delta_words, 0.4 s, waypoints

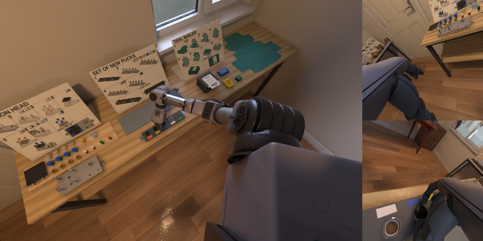R -120 846 399, 0 100 3, -28 3 -96, 18, tips 15 23 108, 23 69 110, 5 44 74, -11 40 66, -27 38 59. L -233 678 -322, 0 100 0, 97 0 -25, 96, tips 15 12 123, 26 -105 124, 5 -106 125, -16 -106 122, -40 -102 103. Base. Camera 865, 0 89 45, 100 0 0

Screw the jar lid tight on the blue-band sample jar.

R up 2 near 3 ccw 21 tipright 1 close 6t500502500i500494500m500500500r500499499l500500500 L right 0 tipaway 0t500500500 B500500500
